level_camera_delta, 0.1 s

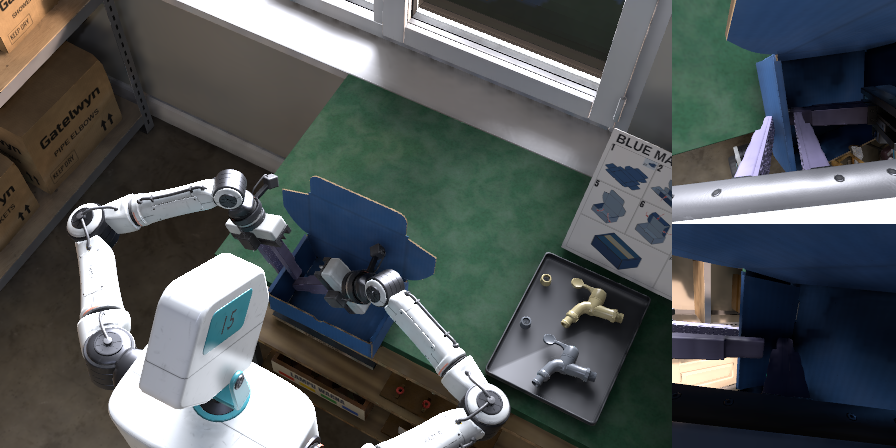R -138 1783 951, -69 62 38, 54 78 -31, 0. L -162 1752 968, 38 90 -21, 79 -44 -43, 29. Base. Camera 2549, -3 85 53, 100 3 0

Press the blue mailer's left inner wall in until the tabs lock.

R492501504501500501500 L502498497491501482504 B500500500
